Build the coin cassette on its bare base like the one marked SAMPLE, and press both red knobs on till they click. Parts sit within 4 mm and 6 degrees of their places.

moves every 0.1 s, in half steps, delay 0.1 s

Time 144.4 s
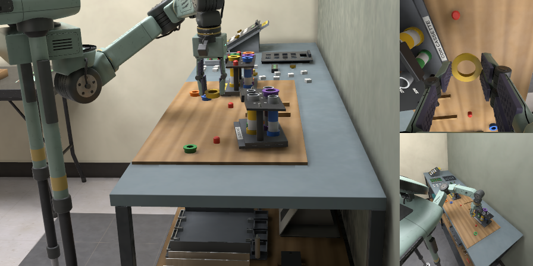C518 R511586621502600509404499527042e475546699

R587460462508500497500
R585468464507500495500
R570482470505500495500
R555492475504500497500
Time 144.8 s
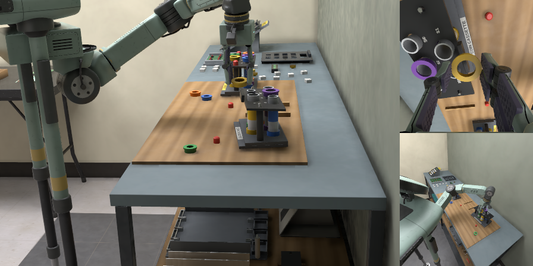C518 R530578613503599515404499527042e483542678

R536502484
R519508493502500498500
R508506499
hold
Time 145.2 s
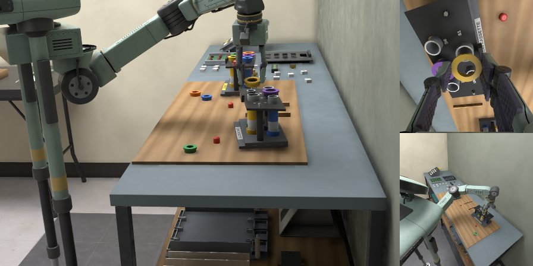C518 R535578610504599516404500527042e485543673

hold
R499516492
R499528484
R500526488
